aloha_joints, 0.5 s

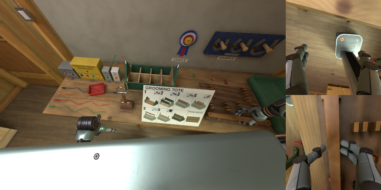R joints -7 65 44 88 -71 -37, 280 -717 48, 7 16 -98, 98 -22 3, 37, tips 0 -28 145, 12 27 147, -12 26 147. L joints -31 6 127 5 -96 94, 251 254 29, 0 0 -100, 0 -100 0, 126, tips 0 75 145, 12 -74 147, -12 -74 147. Torso joints 837. Base. Camera 118 -6 742, 50 -3 -87, -6 -100 0
[-0.534, 0.113, 2.222, 0.095, -1.683, 1.639, 1.00, 0.000, 0.075, 0.145, 0.012, -0.074, 0.147, -0.012, -0.074, 0.147, -0.128, 1.136, 0.762, 1.530, -1.243, -0.641, 0.30, 0.000, -0.028, 0.145, 0.012, 0.027, 0.147, -0.012, 0.026, 0.147, 0.837, 0.000, 0.000, 0.000]

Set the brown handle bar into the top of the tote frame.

[-0.534, 0.112, 2.222, 0.094, -1.684, 1.638, 1.00, 0.000, 0.075, 0.145, 0.012, -0.074, 0.147, -0.012, -0.074, 0.147, -0.083, 1.108, 0.723, 1.486, -1.247, -0.661, 0.12, 0.000, -0.023, 0.145, 0.012, 0.019, 0.147, -0.012, 0.020, 0.147, 0.837, 0.000, 0.000, 0.000]
